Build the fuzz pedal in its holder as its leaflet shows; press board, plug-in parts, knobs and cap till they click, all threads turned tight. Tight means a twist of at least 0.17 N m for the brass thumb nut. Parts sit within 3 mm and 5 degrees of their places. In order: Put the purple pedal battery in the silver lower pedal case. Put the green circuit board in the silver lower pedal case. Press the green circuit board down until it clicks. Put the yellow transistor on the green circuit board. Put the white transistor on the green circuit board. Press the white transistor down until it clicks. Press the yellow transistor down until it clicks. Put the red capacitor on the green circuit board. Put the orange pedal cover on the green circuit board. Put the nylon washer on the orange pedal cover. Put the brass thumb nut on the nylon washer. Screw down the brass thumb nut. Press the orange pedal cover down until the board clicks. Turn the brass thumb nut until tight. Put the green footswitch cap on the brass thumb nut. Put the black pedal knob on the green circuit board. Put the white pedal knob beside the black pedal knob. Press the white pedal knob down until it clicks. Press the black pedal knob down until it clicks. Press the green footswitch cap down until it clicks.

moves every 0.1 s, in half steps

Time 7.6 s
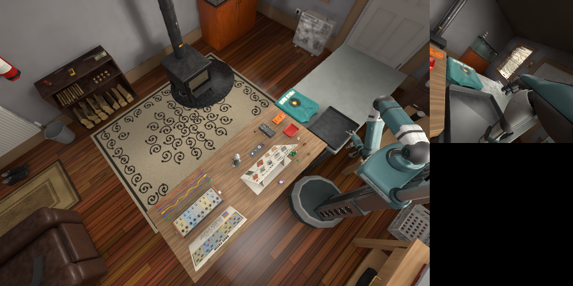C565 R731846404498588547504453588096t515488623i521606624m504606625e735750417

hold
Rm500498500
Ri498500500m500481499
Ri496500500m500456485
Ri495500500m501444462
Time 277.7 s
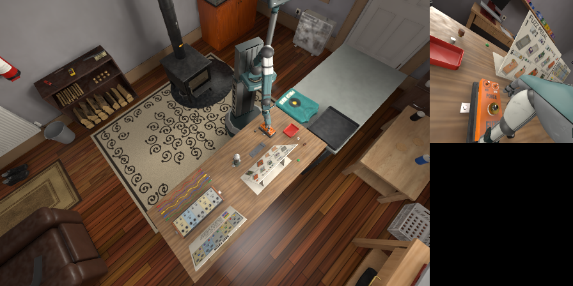C565 R588871457500600499510499401071t515488623i515606623m506544574e577746535

Rt500499500
hold
hold
R500476502t500509502i500495502
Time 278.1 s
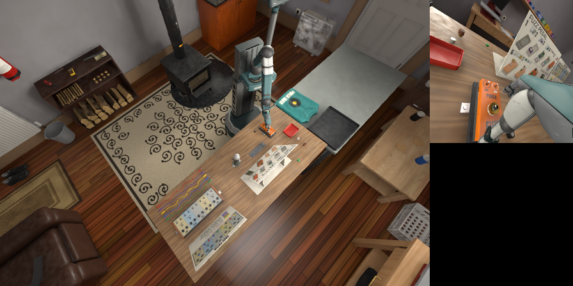C565 R588870457500600500510500401072t515487623i515606624m506544574e577746535

R499450506t500505501
R499430510t500504501
R499420510t500505500i500494501
R499416508
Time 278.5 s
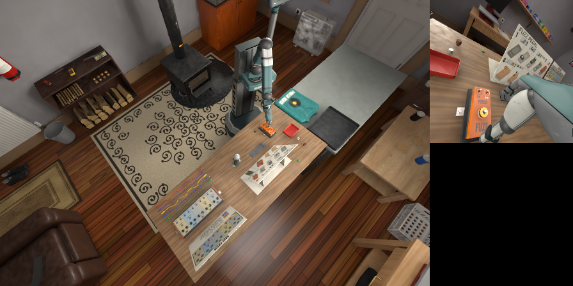C565 R588854459500600499510499401061t516495625i516598626m506544574e575741547

R499416508t500505500i500495500
R499418508t500504500i500497500
R501416508t499505500i499497500
R501416508t499505500i499496500
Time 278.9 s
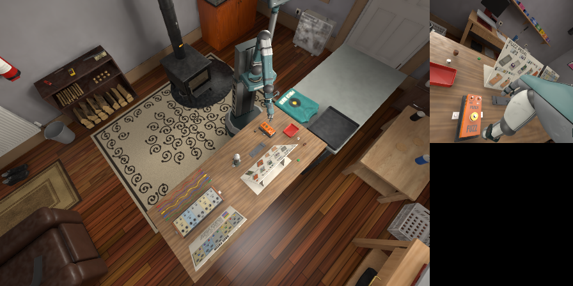C565 R588835461500600499510499401053t515501624i515594626m506544574e574737562

R499418510t500505500
R499418508t500504500i500497500
R501416508t500504500i500497500
R505416508500498500500t500504500
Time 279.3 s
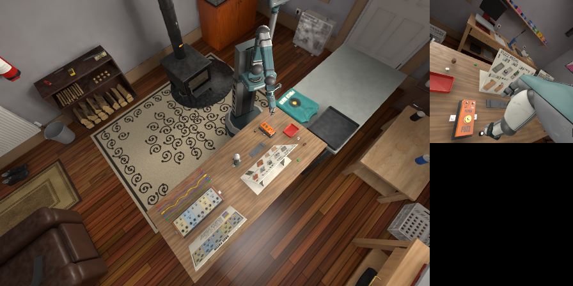C565 R588817463500600499511499401046t515506624i515590626m506544574e572736574

R509428507498498500500t500504500i500497500
R516476505496496498500t500504500i500497500
R524528500494494499500t500504500
R519564490t500504500i500497500
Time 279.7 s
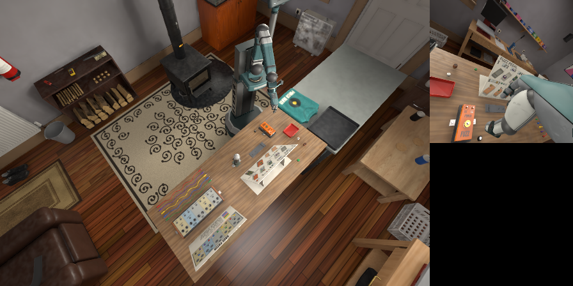C565 R592814464501600496514496401040t515510624i515587626m506544574e572736577

R511582485498498500500i500497500
R506588481t500503500i500497500
R506586481t500503500i500497500
R504586482t500503500i500496500
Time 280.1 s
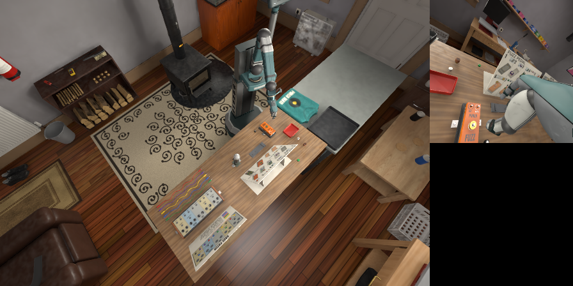C565 R593830460501600496514495401035t515513624i515583626m506544574e574736566

R504586480t500503500
R504586480t500498500i500496500
R504586480i500495500
R502584482i500494500
